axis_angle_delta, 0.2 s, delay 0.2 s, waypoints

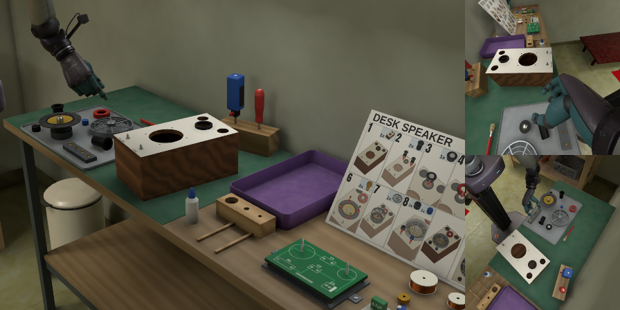R 473 23 207, 60 -11 -79, -40 -90 -18, 31, tips 15 15 124, 15 79 125, 6 44 74, -10 40 66, -22 39 60. Base. Camera -424 -1495 821, 62 66 -43, 73 -68 1

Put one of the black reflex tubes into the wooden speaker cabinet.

position: 0.3 0.4 -2.5; rotation: 0.48 0.16 -0.86 19.9; gripper: 3.2; thumb: 0.0 0.0 0.0; index: 0.1 0.0 0.0; middle: 0.0 0.0 0.0; ring: 0.0 0.0 0.0; little: 0.1 0.0 0.0
base: 0.0 0.0 0.0
